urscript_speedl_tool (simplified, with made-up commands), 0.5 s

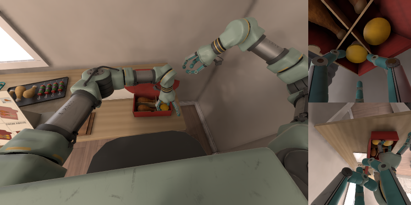R 175 369 470, -53 82 22, -50 -10 -86, 24, tips 0 28 101, 13 8 147, -14 7 146. L 82 567 343, 11 98 -14, 23 11 97, 88, tips 0 29 146, 41 -22 146, -70 -41 146. Base. Head -8 56. Camera 628, 0 83 56, 100 0 0

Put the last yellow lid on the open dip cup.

right: speedl(in_tool([0.000, 0.000, 0.000, 0.00, 0.00, 0.00]), a=5)
right: rq_move(214)
right: set_thumb([0.000, -0.002, 0.002])
right: set_index([0.000, 0.000, 0.000])
right: set_middle([0.000, 0.000, 0.000])
left: speedl(in_tool([0.002, 0.001, 0.000, 0.00, 0.00, 0.00]), a=5)
left: rq_move(124)
left: set_thumb([0.000, 0.000, 0.000])
left: set_index([0.000, 0.000, 0.000])
left: set_middle([0.000, 0.000, 0.000])
set_base([0.000, 0.000, 0.000])
set_head([0.00, 0.00])
